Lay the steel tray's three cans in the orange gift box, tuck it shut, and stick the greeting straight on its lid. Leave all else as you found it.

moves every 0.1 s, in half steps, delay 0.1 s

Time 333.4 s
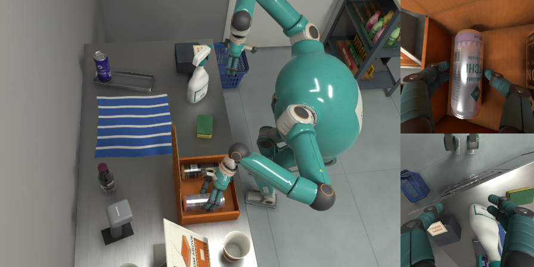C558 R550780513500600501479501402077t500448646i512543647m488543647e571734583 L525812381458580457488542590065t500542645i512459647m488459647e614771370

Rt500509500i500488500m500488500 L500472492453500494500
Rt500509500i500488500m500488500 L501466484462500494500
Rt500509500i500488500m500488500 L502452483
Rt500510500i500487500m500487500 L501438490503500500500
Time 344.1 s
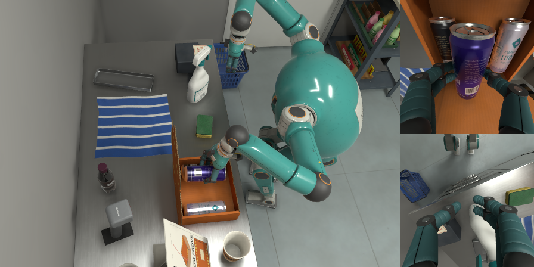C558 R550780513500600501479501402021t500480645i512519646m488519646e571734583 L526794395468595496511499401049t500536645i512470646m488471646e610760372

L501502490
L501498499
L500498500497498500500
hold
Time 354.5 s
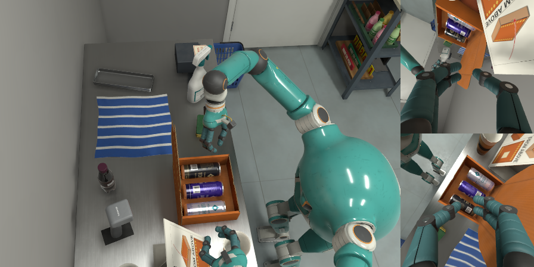C558 R526759411510591459421482441021t500480645i512519646m488519646e564741486 L523746331475551582409517462018t500518644i512482645m488483645e598755273

R424474569478552482500 L428480567521528545500t500503501i500498501m500498501
R420482567477552481500 L435484568520528543500
R420486565474552481500 L444488565517526538500i500498501
R421494557473550482500 L462494549512518528500
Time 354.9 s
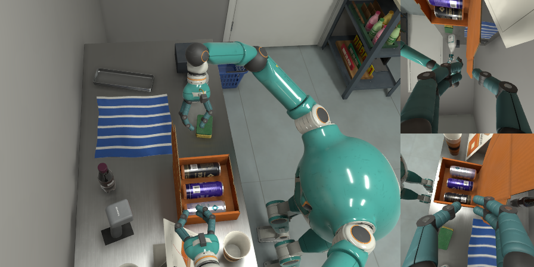C558 R508754426503581441403489480021t500480645i512519646m488519646e564745490 L509741346482532593402491485021t500519645i512481646m488482646e582760285

R426498549474546484500 L481498529506512517500
R446500534481534488500e497508503 L493498510
R465502519490520493500
R483500509496510499500 L501498499501500501500
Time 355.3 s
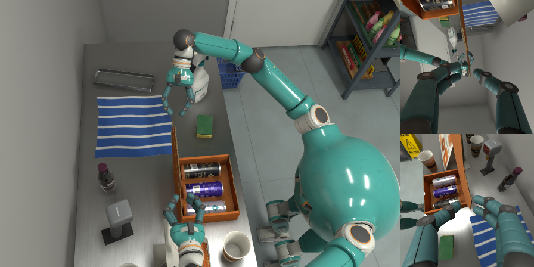C558 R494754435492571430401499511021t500480645i512519646m488519646e563747491 L505740351487526596402480492022t500520645i512481647m488482646e578761290

hold
hold
R501500499500500500500
hold
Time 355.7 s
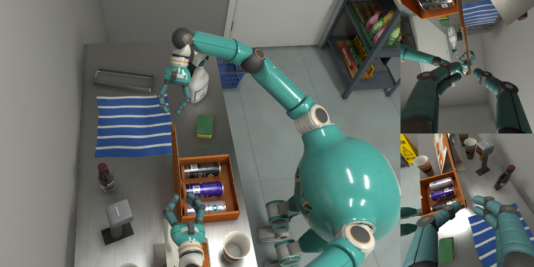C558 R493754435490570429401500514021t500480645i512519646m488519646e564747491 L505740351487526596402480492022t500520645i512481647m488482646e578761289

hold
L500498506
L499496513
L497496527
L494496538e492488514
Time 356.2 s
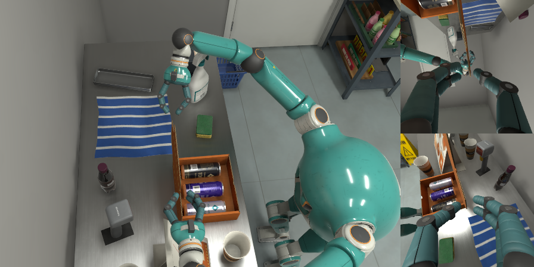C558 R493754435490570429401500514021t500480645i512519646m488519646e564747491 L505739354487526596402480492022t500520645i512481647m488482646e577761290

L493496548499502501500
L493498551499502504500
L494504544499504513500
L495504534498506526500
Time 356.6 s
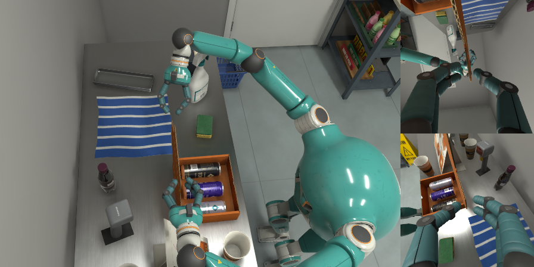C558 R493754435490570429401500514021t500480645i512519646m488519646e564747491 L503739365488526596403475494022t500520645i512481647m488482646e575759295

R500500500 L496506521495510540500
L499506513494514550500
L499508507493514554500
L500508506492514555500
